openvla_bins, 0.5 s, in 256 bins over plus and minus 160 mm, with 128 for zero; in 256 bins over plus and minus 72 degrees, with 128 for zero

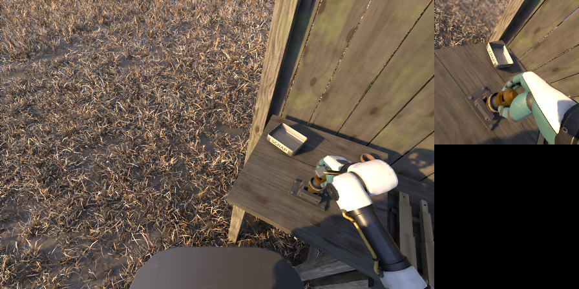R 365 118 673, 1 63 78, 14 -77 62, 30, tips 15 25 124, 24 70 125, 6 70 125, -10 41 60, -21 40 54. Base. Camera 738, 0 -63 -78

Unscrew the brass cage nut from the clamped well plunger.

128 128 129 128 79 66 41 129 128 128 128 128 128 128 128 128 128 128 127 128 129 127 128 128 128
